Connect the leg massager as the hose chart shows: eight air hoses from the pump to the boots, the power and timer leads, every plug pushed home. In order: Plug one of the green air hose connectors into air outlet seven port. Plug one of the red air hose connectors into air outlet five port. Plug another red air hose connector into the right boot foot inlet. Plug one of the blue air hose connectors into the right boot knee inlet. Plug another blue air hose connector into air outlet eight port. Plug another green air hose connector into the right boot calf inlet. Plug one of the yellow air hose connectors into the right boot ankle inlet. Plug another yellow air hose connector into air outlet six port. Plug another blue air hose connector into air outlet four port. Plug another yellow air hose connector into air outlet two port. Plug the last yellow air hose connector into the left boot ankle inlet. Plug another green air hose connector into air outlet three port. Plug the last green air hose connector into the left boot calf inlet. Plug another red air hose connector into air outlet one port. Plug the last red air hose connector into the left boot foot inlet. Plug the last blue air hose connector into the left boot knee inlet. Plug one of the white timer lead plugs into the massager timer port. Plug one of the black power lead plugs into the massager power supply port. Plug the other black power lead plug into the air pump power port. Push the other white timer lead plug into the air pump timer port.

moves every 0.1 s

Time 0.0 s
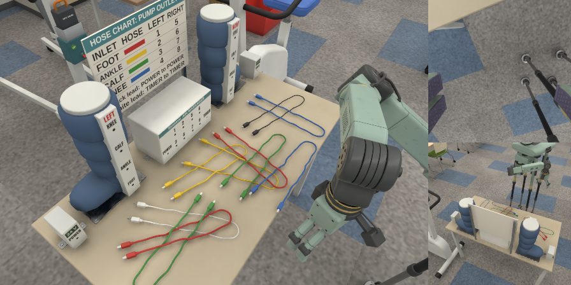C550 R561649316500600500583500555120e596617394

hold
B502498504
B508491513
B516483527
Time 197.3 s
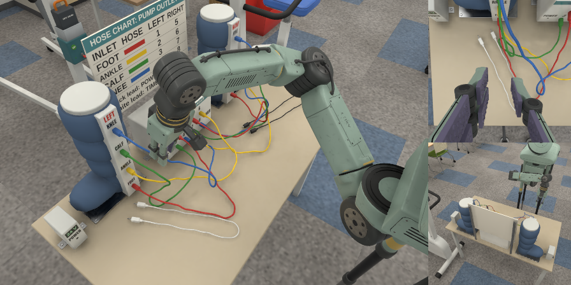C550 R479638360478596516559500581027e560610400

R523505484e508499504
R513503490
R505501496
hold
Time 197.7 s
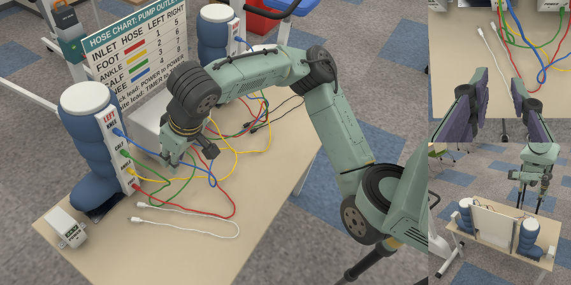C550 R484639356478596516559500581027e563609401

hold
hold
B501496500
B503491500
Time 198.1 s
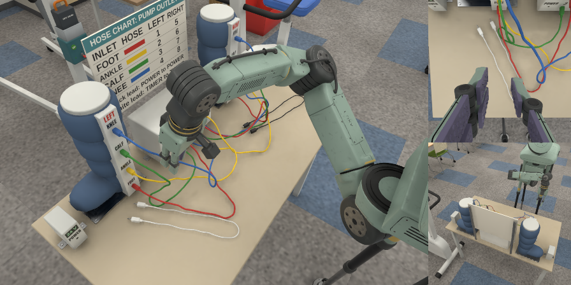C550 R484639357479596515559500581027e563609402

R501500501 B505484500
B506478500
B508472500
B510467500
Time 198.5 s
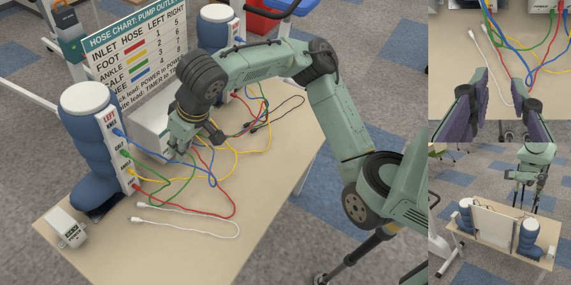C550 R487639367479596516559500581027e566609410

B511463500
B511461500
B512460500
B513459500
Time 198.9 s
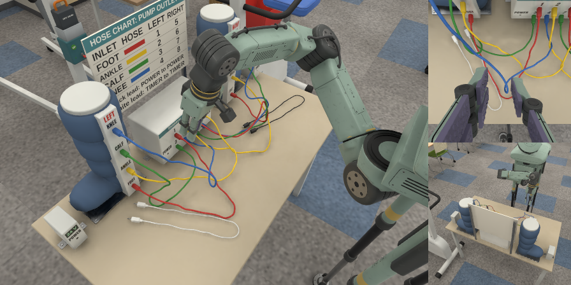C550 R493639383479596515559500581027e571609426

B513458500
B512458500
B511462500
B511465501
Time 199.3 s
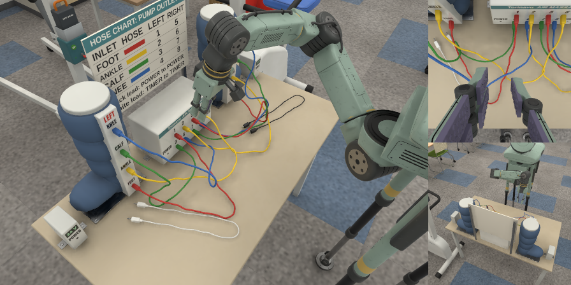C550 R499639400479597515559500581027e577609443

B510469501
B508474500
B506479499
B504486500
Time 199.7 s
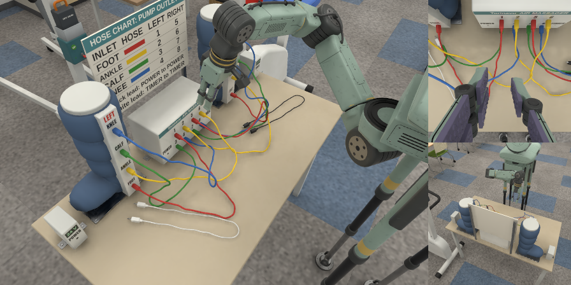C550 R502639411479597515559500581027e581609455

B502492500
hold
hold
hold
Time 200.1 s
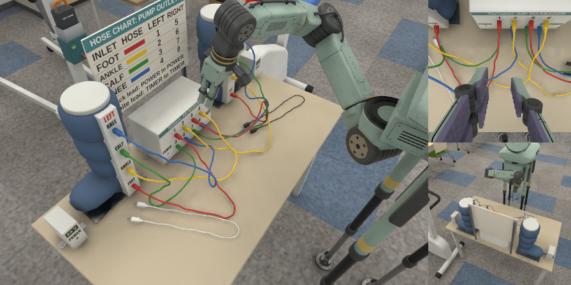C550 R503639411479597515559500581027e582609457

hold
hold
R499496498
R498493495500499500500
R497491486500497500500
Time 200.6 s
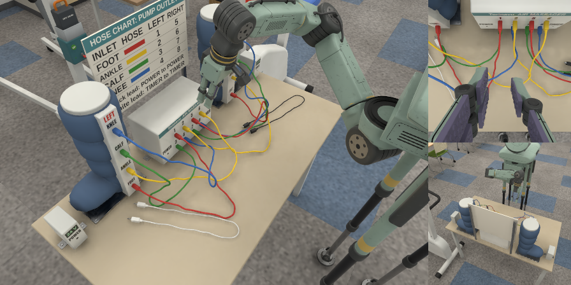C550 R502637411479597515558500581027e581609456

R497493475500495500500
R502508458500493500500e474509491
R507525445500492500500e469515491
R506538439500491500500e468513487
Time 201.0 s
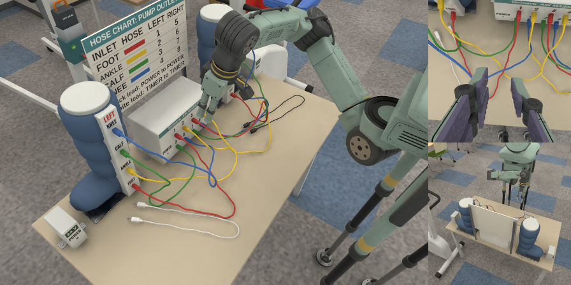C550 R503641394477597513550500586027e572611452

R500542442500491500500e470509483
R491544447499491500500e467512480
R482544455499491500500e467515479
R478544458499490500500e466518477
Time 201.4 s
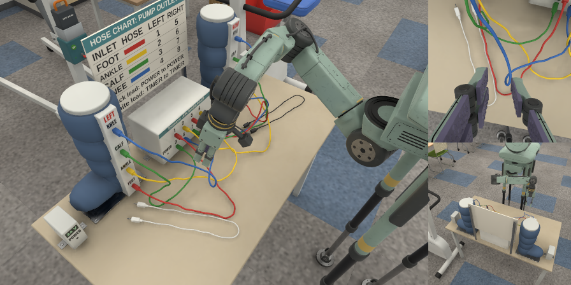C550 R499659372476597511539500592027e558615443

R476544459499490500500e467521476
R476543460499490500500e469521474
R475543461500491500500e471521472
R473543463499491501500e473523472
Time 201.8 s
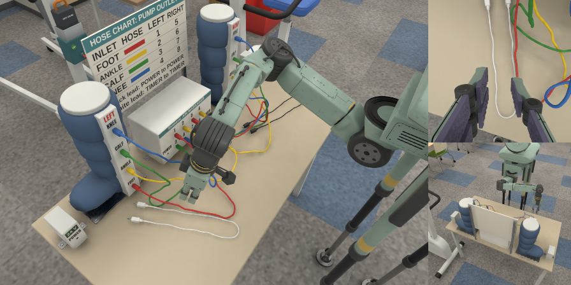C550 R489677355476597507526499597027e544624432

R470544467499491501500e476525474
R464542480499492501500e481525479
R460538495500494501500
R457532511
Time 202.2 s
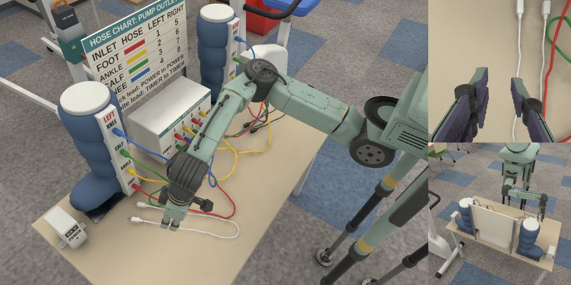C550 R475694346475597504515499599027e535634422

R457526521499498501500
R457521528e497515501
R459519530
R465515526
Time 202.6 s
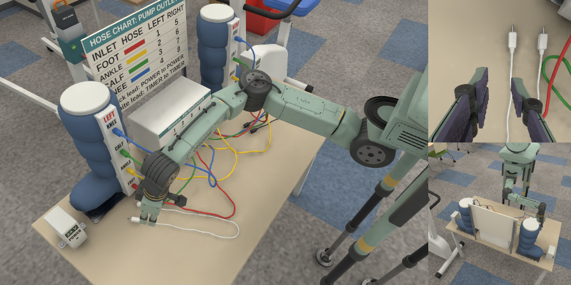C550 R458704356475597503513500599027e533642421

R473513521
R483507513
R491504508
hold
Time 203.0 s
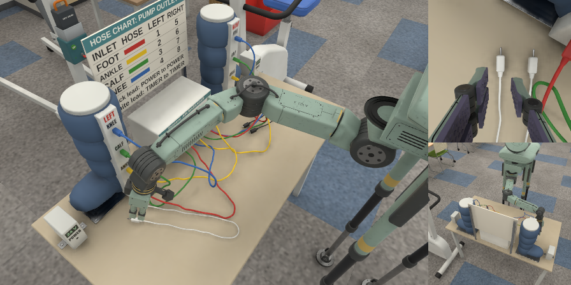C550 R450708361475597503513500599027e533646420

hold
hold
R496501501501501500500
R492503501501502500500
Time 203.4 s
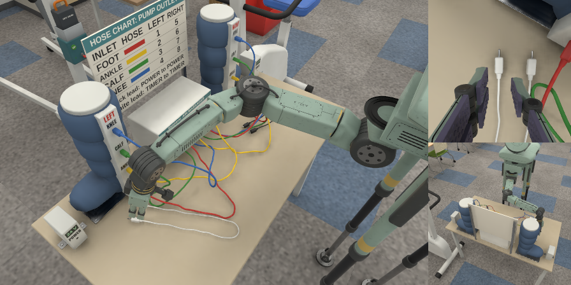C550 R449708362474597504514500599027e532646420

R493510501
R496516500e499507498
R498522500e499509499
R499526500e499510499
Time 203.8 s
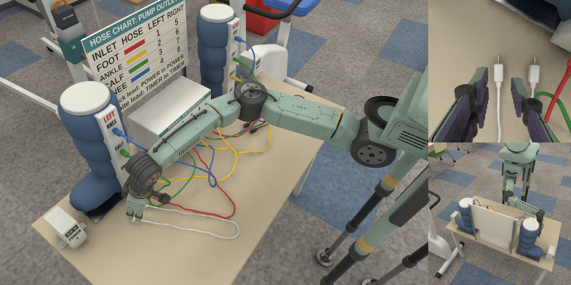C550 R447714362475597504515499599027e531649418

R500525500
R500520500
R500512500
R500506500
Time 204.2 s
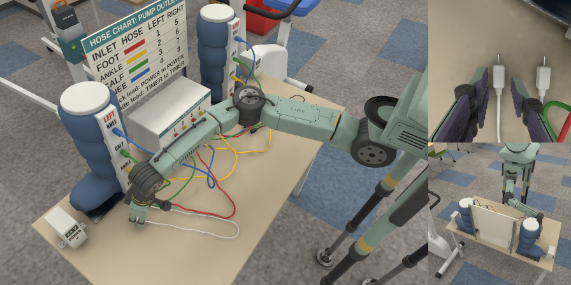C550 R447723362475597504515499599027e531653417

hold
hold
hold
hold
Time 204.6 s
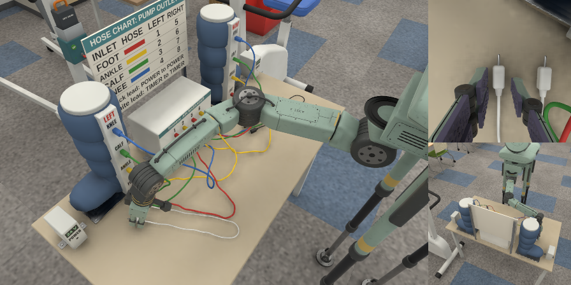C550 R447723362475597504515499599027e531653418

R500500500500500500479
hold
hold
hold
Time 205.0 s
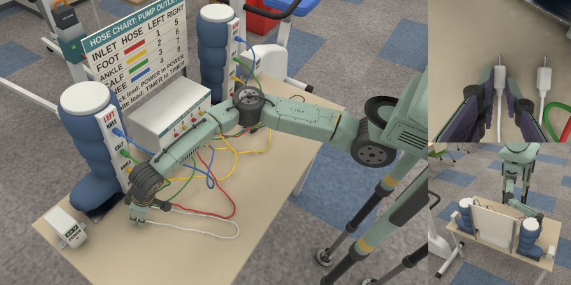C550 R447723362475597504515499599014e531653418

hold
hold
hold
R501499499
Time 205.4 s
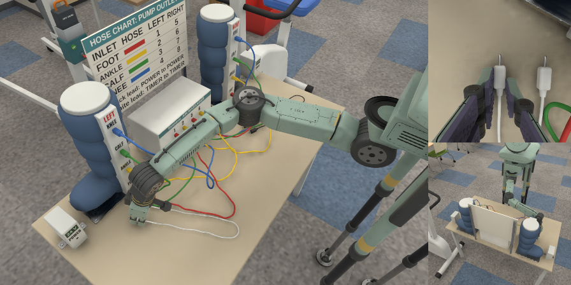C550 R447723362475597504515499599013e531653418

R504496498
R511489493
R518480487
R527470480e503479504
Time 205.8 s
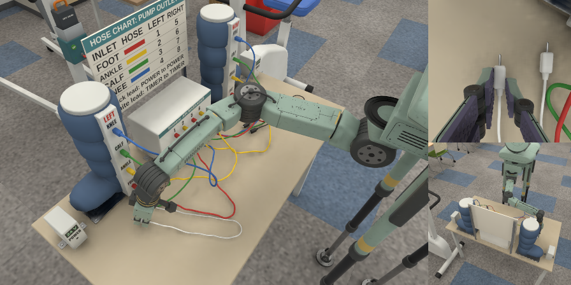C550 R453717358474596504515500599013e532651419

R534463475e505474505
R539459472e504473501
R540459472500501499500e503474497
R540458471e503474495
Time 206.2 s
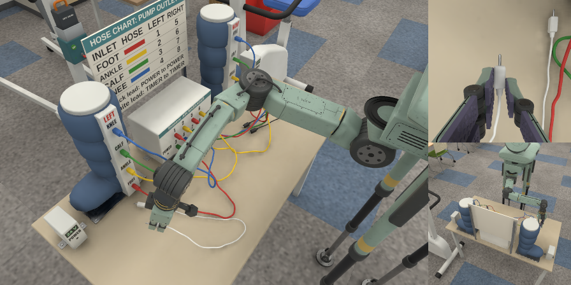C550 R469700346473596505515500599013e533639420

R540458471e503475493
R539459472e503475490
R539459472e503476488
R536465481e504480493
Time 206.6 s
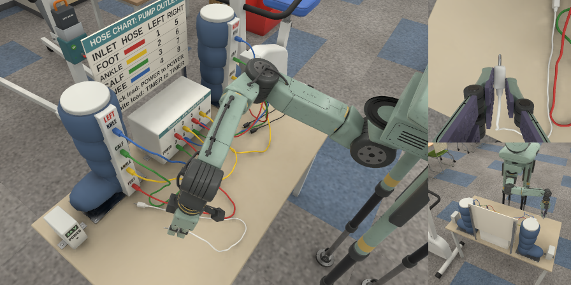C550 R486683335474596504515500599013e535629416

R533472492e506483501
R530482512500502499500e511488517
R530490530500503500500e517492532
R531497545500504499500e524496545
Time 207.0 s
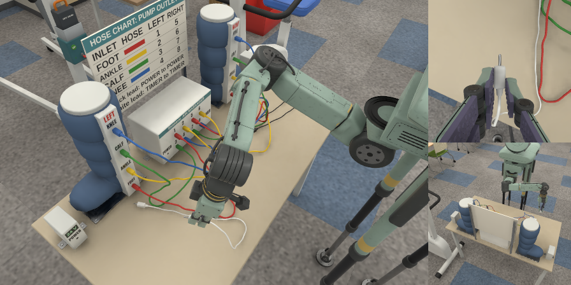C550 R499676342473596505518500598013e540623423

R532499554500504499500e531498551
R532499557500504499500e536501553
R533499558500504499500e540503550
R533500558501504499500e544506549
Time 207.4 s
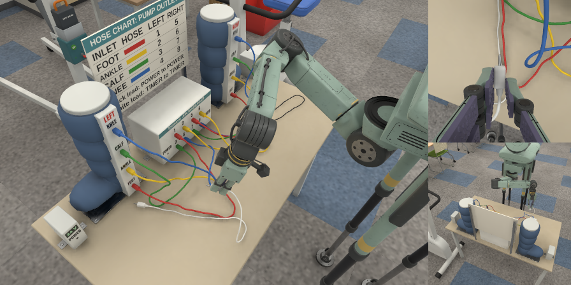C550 R513675366473596506524500597013e555623445

R533500558501504499500e549509546
R533500558500505499500e555511544
R533500559500505499500
R533499558501504499500
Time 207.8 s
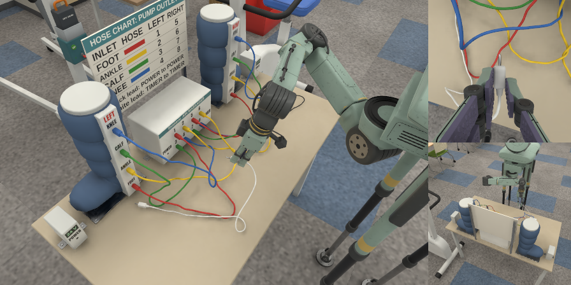C550 R527675390474596508529500596013e578628464

R533499558501504499500
R534500559501505499500
R534500560500505499500e584514517
R533499558500504499500e588509508
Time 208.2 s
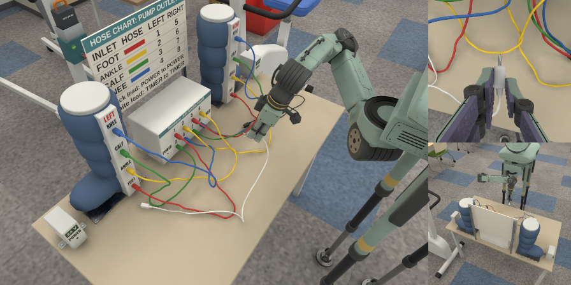C550 R541675415474596510536500593013e609637475

R533499558501504500500e582516500
R532499557501504500500e580514492
R532499558500504499500e574513485
R533499558500505500500e566519481
